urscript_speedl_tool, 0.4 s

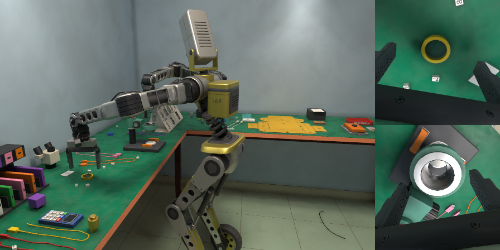R -216 361 1510, -2 100 1, 61 2 -79, 86. L -453 480 1118, 0 100 0, -100 0 4, 110. Base. Camera 540, 0 26 97, 100 1 0

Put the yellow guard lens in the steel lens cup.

speedl(in_tool([0.000, 0.000, 0.000, 0.00, 0.00, 0.00]), a=5) # right
rq_move(56) # right
speedl(in_tool([-0.019, -0.003, 0.048, -0.02, 0.01, -0.02]), a=5) # left
rq_move(98) # left
set_base([0.000, 0.000, 0.000])
